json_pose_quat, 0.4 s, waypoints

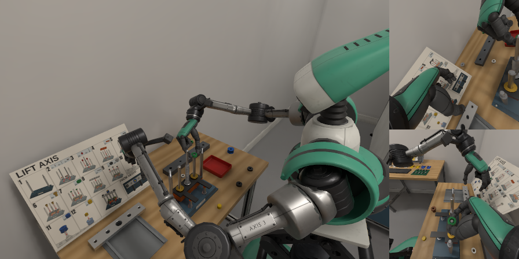R 476 58 970, -50 25 -83, 47 88 -1, 9, tips 16 30 124, 16 63 125, 7 45 63, -10 42 56, -22 41 51. L 604 218 964, 1 -1 -100, -71 71 -1, 66, tips 16 -6 124, 24 -87 125, 7 -88 125, -10 -40 66, -22 -40 59. Base. Camera 160 678 1498, 39 -77 -51, -89 -46 1
{"right": {"position": [0.476, 0.058, 0.970], "rotation": [0.284, -0.232, -0.928, -0.065], "gripper": 0.009, "thumb": [0.016, 0.030, 0.124], "index": [0.016, 0.063, 0.125], "middle": [0.007, 0.045, 0.063], "ring": [-0.010, 0.042, 0.056], "little": [-0.022, 0.041, 0.051]}, "left": {"position": [0.604, 0.218, 0.964], "rotation": [0.002, -0.383, 0.924, -0.004], "gripper": 0.066, "thumb": [0.016, -0.006, 0.124], "index": [0.024, -0.087, 0.125], "middle": [0.007, -0.088, 0.125], "ring": [-0.010, -0.040, 0.066], "little": [-0.022, -0.040, 0.059]}, "base": [0.000, 0.000, 0.000]}

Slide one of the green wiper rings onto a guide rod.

{"right": {"position": [0.475, 0.059, 0.957], "rotation": [0.368, -0.159, -0.914, -0.058], "gripper": 0.000, "thumb": [0.017, 0.042, 0.121], "index": [0.017, 0.052, 0.122], "ring": [-0.011, 0.042, 0.056], "little": [-0.021, 0.041, 0.051]}, "left": {"position": [0.604, 0.219, 0.964], "thumb": [0.015, -0.007, 0.125], "index": [0.024, -0.088, 0.125], "ring": [-0.010, -0.040, 0.065], "little": [-0.021, -0.039, 0.058]}}
